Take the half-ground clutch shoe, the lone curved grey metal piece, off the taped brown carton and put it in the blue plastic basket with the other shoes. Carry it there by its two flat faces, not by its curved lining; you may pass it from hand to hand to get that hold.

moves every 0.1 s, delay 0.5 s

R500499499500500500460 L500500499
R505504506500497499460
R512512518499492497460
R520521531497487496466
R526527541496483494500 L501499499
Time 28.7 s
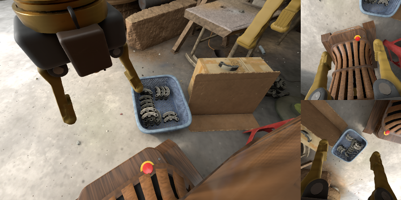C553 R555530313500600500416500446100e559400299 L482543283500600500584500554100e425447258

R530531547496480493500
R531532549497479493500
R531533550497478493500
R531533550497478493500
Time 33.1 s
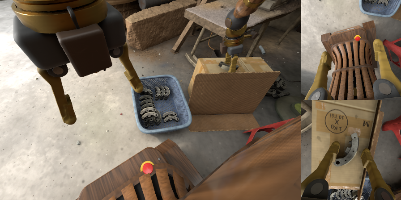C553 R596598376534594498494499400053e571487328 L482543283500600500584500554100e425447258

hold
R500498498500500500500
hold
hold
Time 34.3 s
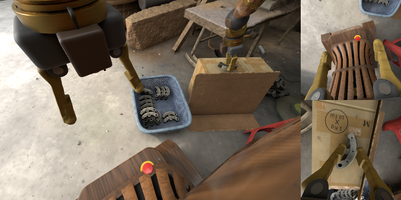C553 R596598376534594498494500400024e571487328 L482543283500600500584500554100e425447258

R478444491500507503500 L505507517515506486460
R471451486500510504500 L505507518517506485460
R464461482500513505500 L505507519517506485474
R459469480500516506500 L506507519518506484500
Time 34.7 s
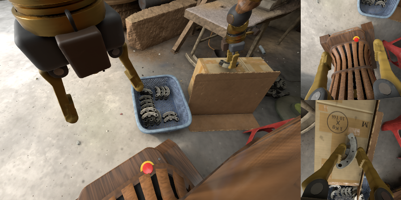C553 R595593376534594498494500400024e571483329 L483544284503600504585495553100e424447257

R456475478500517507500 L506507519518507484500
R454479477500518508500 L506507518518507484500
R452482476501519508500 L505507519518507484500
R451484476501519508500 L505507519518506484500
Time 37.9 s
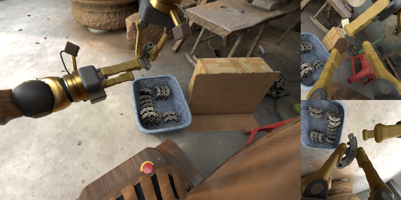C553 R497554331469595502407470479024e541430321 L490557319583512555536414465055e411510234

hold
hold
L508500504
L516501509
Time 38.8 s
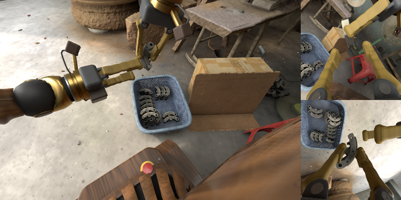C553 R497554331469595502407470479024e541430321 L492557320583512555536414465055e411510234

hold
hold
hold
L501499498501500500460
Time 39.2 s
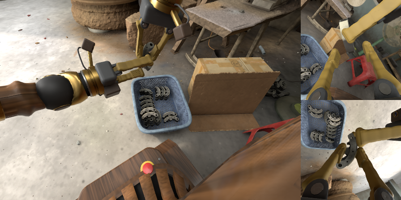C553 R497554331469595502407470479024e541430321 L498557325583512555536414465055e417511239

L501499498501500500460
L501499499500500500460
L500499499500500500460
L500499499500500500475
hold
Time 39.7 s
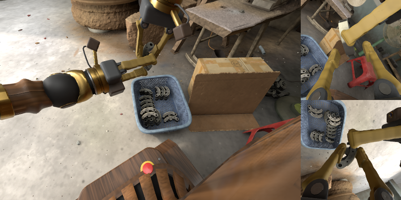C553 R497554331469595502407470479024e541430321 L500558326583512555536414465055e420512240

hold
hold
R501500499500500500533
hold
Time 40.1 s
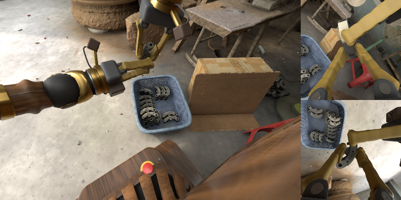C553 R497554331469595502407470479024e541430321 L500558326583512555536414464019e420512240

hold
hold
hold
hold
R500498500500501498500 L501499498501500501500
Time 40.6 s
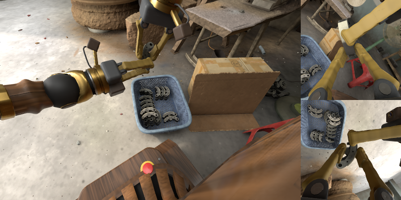C553 R497554331469595503407470479027e541430321 L500558326583512555536414464019e420512240

R501498500499504494500
R501498501499509491500 L500500498503501503500
R501499501499514490500 L499501499506502507500
R501499502501518491500 L498502499510504510500
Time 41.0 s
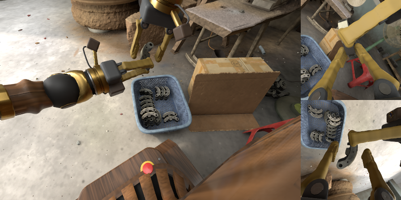C553 R497554331469595502407470479057e541430321 L500558326583512555536414464019e420512240

R502500502503521493500 L497503499513505514500
R502500502505521496500 L497503499515506515500
R503500502506521499500 L496503499516506516500
R503500502506520502500 L496504499516506517500
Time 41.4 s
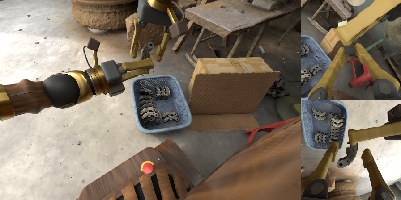C553 R497554332475597503404476485057e536428319 L500558326583512555537415463019e420512240

R503500501505519503500 L496504499516506517500
R503500501505519504500 L496503500516506517500
R504501501504519505500 L496502501515506517500
R505501501503519506500 L496502501515506516500
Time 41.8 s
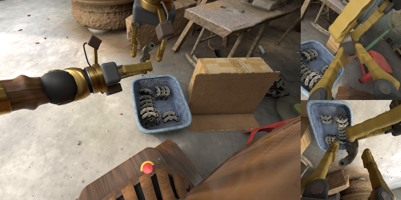C553 R498554333484598511402483507057e524426313 L499559326584517552547428449019e419510241

R505501501502518507500 L496502501516506516500
R505500500501518508500 L496502500516507517500
R505500500501518508500 L496501500516507517500
R506501500499519509500 L496500501516506517500
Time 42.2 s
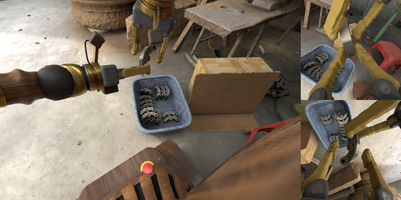C553 R498555333484597520406479527057e522426312 L497561326583524550555449434019e419508242

R506501500497519509500 L496500501516506516500
R507501500494519509497 L496500501515506516500
R507501499491519509497 L496499501514506515500
R508502498489518507500 L496499501513505514500
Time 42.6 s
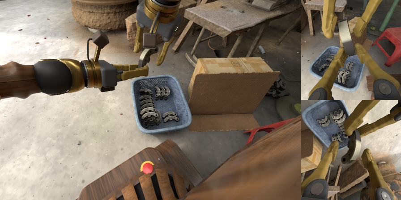C553 R500555334481595526416471546057e527428315 L496562327582531549557472423019e418506243

R508503498486516506500 L497498500511504511500
R506503498486513504500 L498499500508503508500
R506502499486511502500 L499499500505502505500
R505501498487508501500 L500499499503501503500
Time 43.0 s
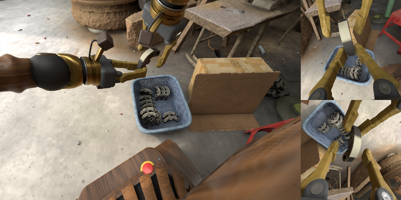C553 R502556334478594526431466564055e536431320 L494563327579538549554497416019e417503244

R504501498489506500500 L500498499
R503500498492503499500 L501498499501500501500
L500498499
hold
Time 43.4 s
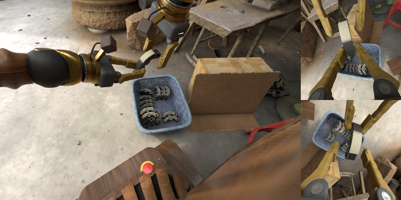C553 R504557334475596516446473580054e544432323 L493563328576542550549513414019e416501245

hold
R501500499
hold
R501500499500501500460
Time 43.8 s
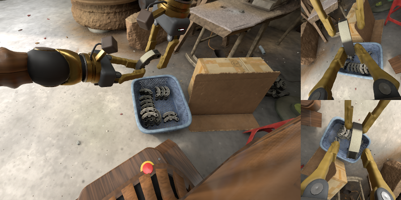C553 R505557333476597506451483586054e542431322 L493563328575542550549516414019e416500245

R501500499500501500460
R501499499500500500460
R501499499500500500463
hold
hold
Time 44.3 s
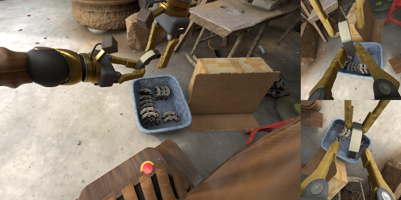C553 R505557333477597505451484586054e541431322 L493563328575542550549516414019e416500245

hold
hold
hold
hold
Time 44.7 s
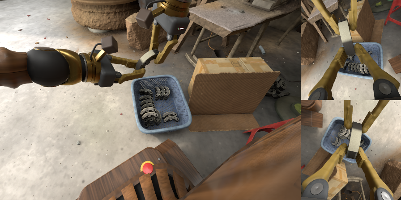C553 R505557334477597505452484586018e541431322 L493563328575542550548516414019e416500245

hold
hold
R502499498 L500499499500500500536
hold
hold
R501499499
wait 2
R502503499500503501500 L494495494
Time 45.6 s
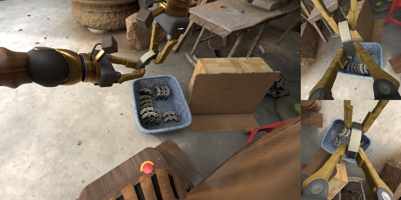C553 R505557333477597505452484586018e541431322 L493563328575542550548516414022e416500245

R506509498500508502500 L482489487
R510517497499514503500 L470482479
R513523497499520503500 L464478475
R514527496499523503500 L464478474
R515529496499524503500 L466480476
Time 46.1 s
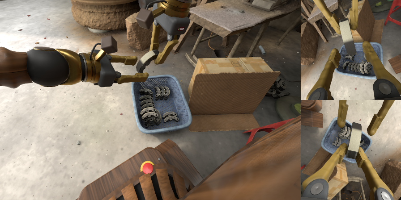C553 R505557333477597505452484586018e541431322 L493563328575542550548516414055e416500245

R516529496499525504500 L471483479
R516529496499525504500 L477486483
R516529497499525504500 L484489487
R516530497499525504500
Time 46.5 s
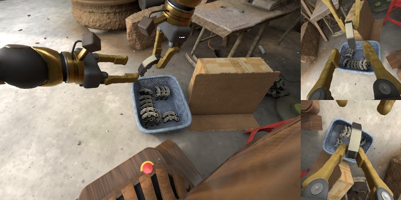C553 R507562333475597508464484592018e548437326 L485558323575542551549516414055e407496240

R516530497499525504500
R516530496498525504500
R516530496498525504500 L500499499
R516530496499525504500
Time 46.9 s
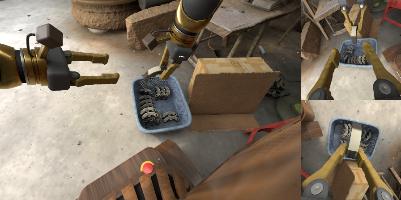C553 R512572332475596513492484598018e561451331 L475552316575542551549516414055e397490233

R516530496499524504500
R516530496499524504500
R516531496499525504500
R516531496499525504500
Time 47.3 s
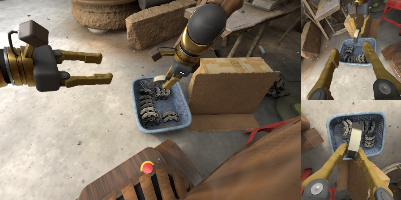C553 R516582331476595519521486597018e571466331 L473551314575542550548516414055e395489231

R516532497499525504500
R516533497499525504500
R516535497499525504500
R515537497499524504500
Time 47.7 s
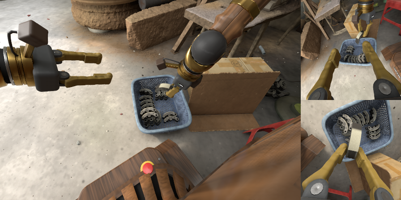C553 R521593330478595524547489587018e578479328 L473551314575542550548516414055e395489231

R515541498499524504500
R514546499499524504500
R513552501499523503500
R510558504499519503500
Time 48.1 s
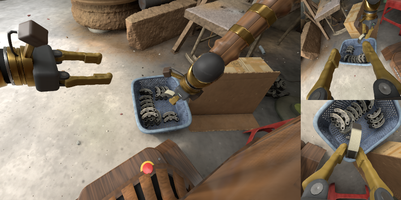C553 R526604330482594528571493570018e581490325 L473551314575542550548516414055e395489231

R506559506500513502500
R502555507500507501500
R500546506
R499537506
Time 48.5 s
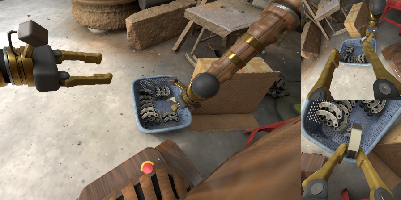C553 R531618329486594531588497548018e580502320 L473551314575542550548516414055e395489231

R499525504
hold
hold
hold
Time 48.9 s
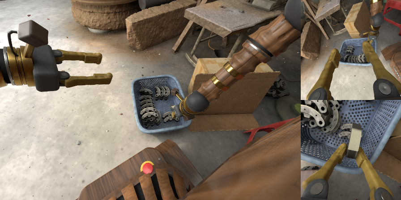C553 R534637331489594532595500531018e572517312 L473551314575542550548516414055e395489231

R501499498
hold
R501498498500501500500
hold
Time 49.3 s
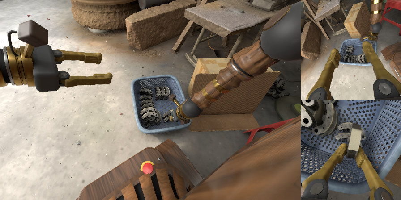C553 R533648333490594532595500531018e565525305 L473551314575542550548516414055e395489231

R501498499
hold
hold
hold
R501500498
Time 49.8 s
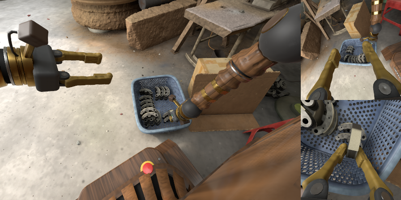C553 R533648333490594532595500530018e564525305 L473551314575542550548516414055e395489231

R501502498
R501504498
R500505497500499500500
R500505497
R501504498
R501504498
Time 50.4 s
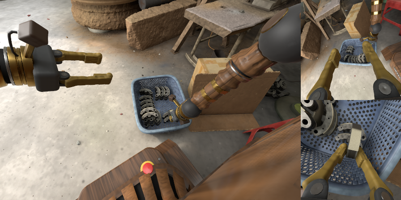C553 R533648333490594532595500530018e564525305 L473551314575542550548516414055e395489231

R501504497
R501505497
R501504497
R501502497
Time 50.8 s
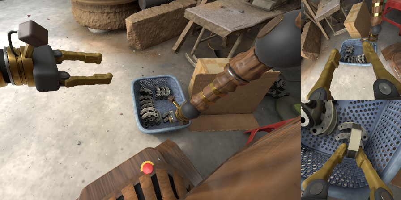C553 R533651333490594532595500531018e562527303 L473551314575542550548516414055e395489231

hold
hold
hold
hold
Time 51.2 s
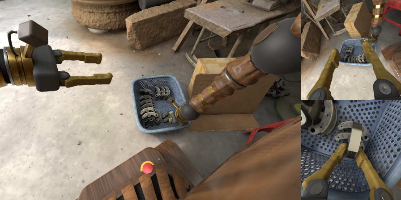C553 R533653333490594532595500531018e560529300 L473551314575542550548516414055e395489231

hold
R501498497
hold
R501498498
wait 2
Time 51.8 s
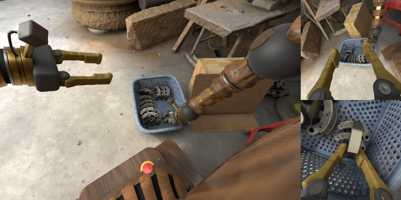C553 R532654333489594532595500531018e559530299 L473551314575542550548516414055e395489231

hold
hold
R502497497500500500530
hold
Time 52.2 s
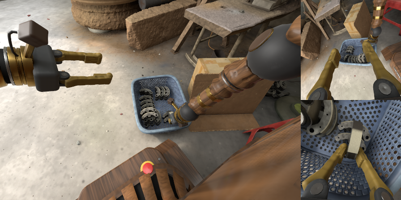C553 R532654333490594532595500531018e559530299 L473551314575542550548516414055e395489231

hold
hold
hold
hold
R503492496
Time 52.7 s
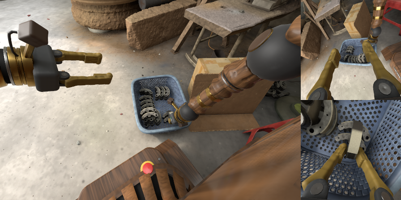C553 R532654333489594532595500531026e559530299 L473551314575542550548516414055e395489231

R503480494
R503464492
R503450490
R504440489
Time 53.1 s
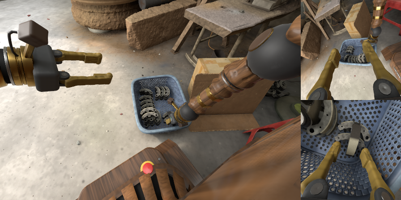C553 R532654333489594532595500531048e559530299 L473551314575542550548516414055e395489231

R504435490
R503433492
R502433493
R502436494500500500500
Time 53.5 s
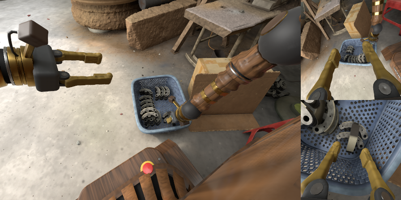C553 R533647332490594532595500531048e564526304 L473551314575542550548516414055e395489231

R503440494
R502447495
R502454496
R501466497
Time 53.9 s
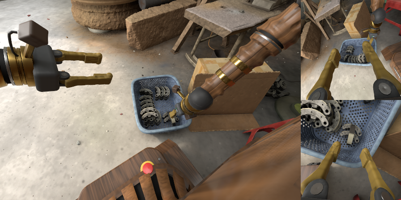C553 R534626329489594533595500531048e577511315 L473551314575542550548516414055e395489231

R501480498
hold
hold
hold
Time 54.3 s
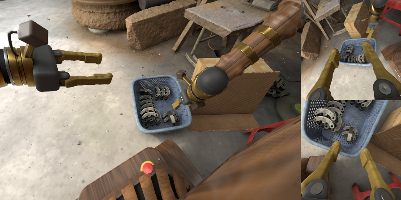C553 R534607327489594533595500531048e587498319 L473551314575542550548516414055e395489231

hold
hold
hold
hold
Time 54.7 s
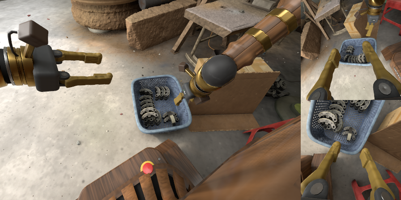C553 R534600327489594532595500531048e591493320 L473551314575542550548516414055e395489231

hold
hold
hold
hold
